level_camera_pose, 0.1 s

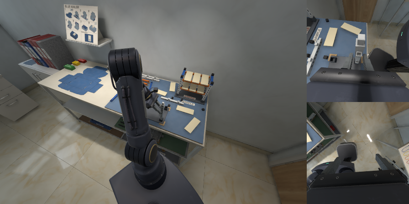R 512 330 -61, 0 100 0, 61 0 -80, 110. L 48 569 429, 65 71 -28, -39 0 -92, 30. Base. Head 53 49. Camera 726, 0 75 66, 100 0 0
R628582235500600500561500420110 L512642357565571472461500408030 B500500500 E500500

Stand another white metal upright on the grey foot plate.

L506635360565571473461500408030 E499500
